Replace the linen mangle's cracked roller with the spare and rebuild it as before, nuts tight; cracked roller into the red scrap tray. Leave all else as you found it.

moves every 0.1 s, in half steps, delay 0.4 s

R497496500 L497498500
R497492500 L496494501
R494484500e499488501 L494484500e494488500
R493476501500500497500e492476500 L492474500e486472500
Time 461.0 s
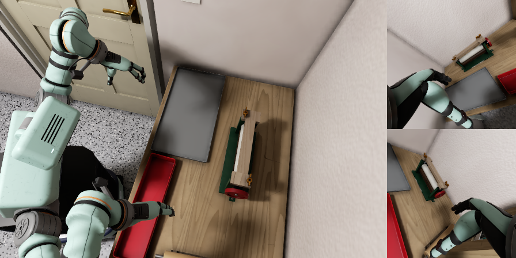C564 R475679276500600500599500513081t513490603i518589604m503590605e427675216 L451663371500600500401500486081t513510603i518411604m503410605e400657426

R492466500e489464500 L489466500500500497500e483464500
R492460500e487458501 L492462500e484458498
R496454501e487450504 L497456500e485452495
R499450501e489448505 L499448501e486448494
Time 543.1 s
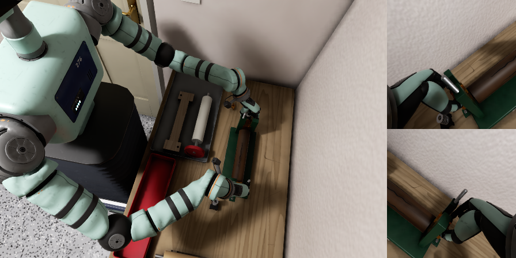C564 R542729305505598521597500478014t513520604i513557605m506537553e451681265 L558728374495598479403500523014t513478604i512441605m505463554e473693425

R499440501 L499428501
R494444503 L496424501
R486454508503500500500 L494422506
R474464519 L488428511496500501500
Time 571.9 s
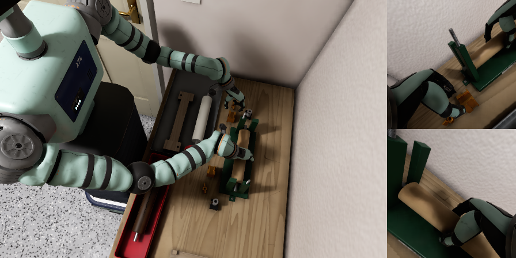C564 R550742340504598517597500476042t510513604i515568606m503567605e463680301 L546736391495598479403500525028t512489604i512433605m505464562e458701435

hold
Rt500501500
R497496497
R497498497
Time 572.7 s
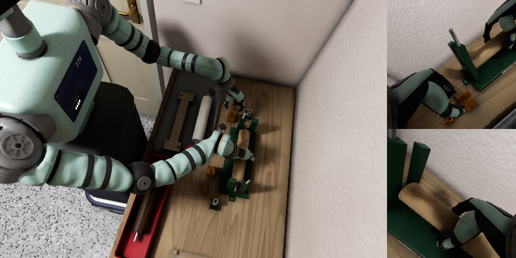C564 R550742340504598517597500476054t512506604i518572606m504573605e463680300 L546736391495598479403500525028t512489604i512433605m505464562e458701435

R499480499
R499464499e506492483
R496454498
R490450496
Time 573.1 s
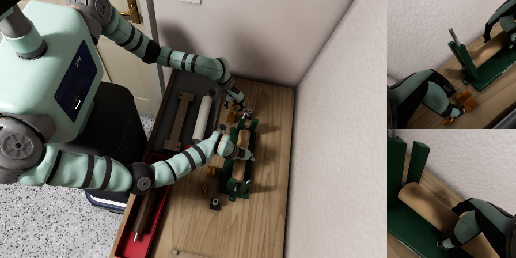C564 R550742340504598517597500476054t512506604i518572606m504573605e463680300 L546736391495598479403500525028t512489604i512433605m505464562e458701435

R472456485
R451466472t500503500i500498500m500497500
R430480461503498500500t500505500i500496500m500495500
R418492454504498499500i500496500m500495500
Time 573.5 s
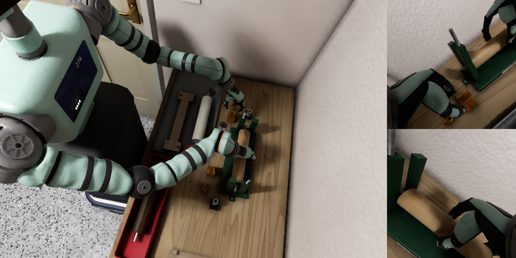C564 R550736340504598517597500476054t512506604i518572606m504573605e464679297 L546736391495598479403500525028t512489604i512433605m505464562e458701435

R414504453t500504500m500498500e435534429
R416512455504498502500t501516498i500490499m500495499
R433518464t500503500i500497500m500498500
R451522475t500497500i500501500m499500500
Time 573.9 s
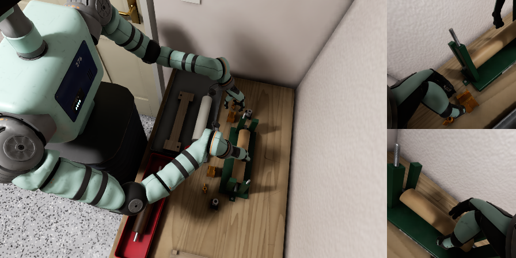C564 R540728335505598518597500477050t512508604i518571606m504570606e457685285 L546736391495598479403500525028t512489604i512433605m505464562e458701435

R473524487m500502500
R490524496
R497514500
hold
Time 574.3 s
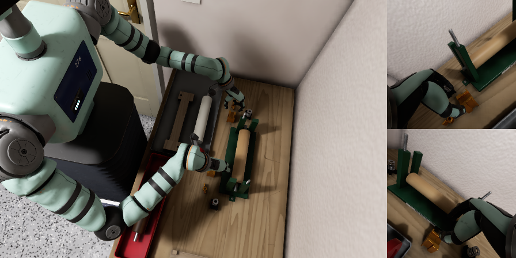C564 R524731325505598521597500478033t513519604i517563605m504566605e443692271 L546736391495598479403500525028t512489604i512433605m505464562e458701435

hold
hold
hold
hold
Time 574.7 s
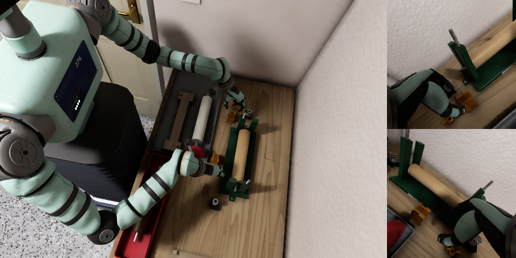C564 R520736323504598521597500478043t513512604i518567605m504567605e439694269 L546736391495598479403500525028t512489604i512433605m505464562e459701435

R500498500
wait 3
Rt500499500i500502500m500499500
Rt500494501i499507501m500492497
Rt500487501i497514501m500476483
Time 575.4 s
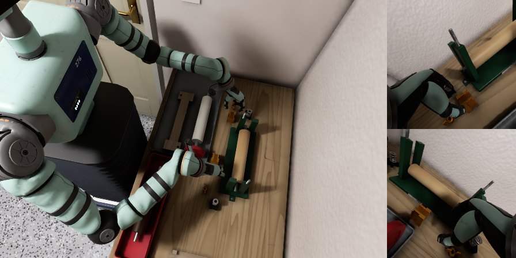C564 R521736324504598521597500478043t512512604i518567605m504567605e440694270 L546736391495598479403500525028t512489604i512433605m505464562e459701435

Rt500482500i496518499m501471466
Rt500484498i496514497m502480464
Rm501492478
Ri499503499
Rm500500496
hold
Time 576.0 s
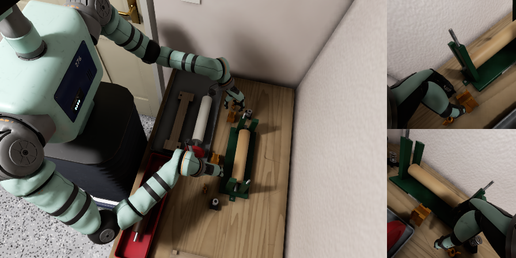C564 R521736323504598521597500478051t512499605i515582606m504544587e440694270 L546736391495598479403500525028t512489604i512433605m505464562e459701435

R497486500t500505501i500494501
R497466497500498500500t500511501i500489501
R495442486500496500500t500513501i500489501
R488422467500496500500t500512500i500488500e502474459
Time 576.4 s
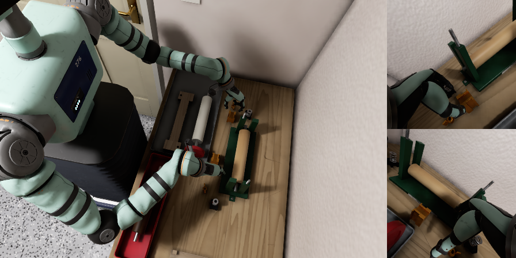C564 R521736323504598521597500478060t512490603i513588604m505536565e440694270 L546736391495598479403500525028t512489604i512433605m505464562e459701435

R483434456500496500500t500511500i500489500
R481468451500496500500t500505500i500494500m500500499
R486512459500496500500t501520498i501481498m500500498
R492556474500496500500t500503500i500498500m501500500
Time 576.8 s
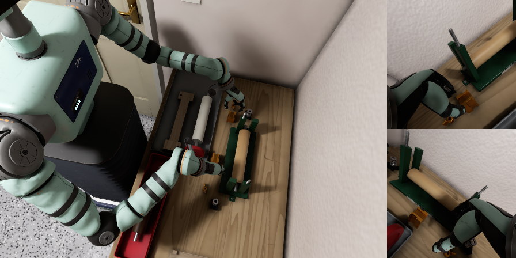C564 R520727321504598521598500479043t512501605i513577605m505536563e440690264 L546736391495598479403500525028t512489604i512433605m505464562e459701435

R495570489t501512498i501489498m500500499
R496558496t500494500i500507500m500500501
R497534500
R499512501i499508501
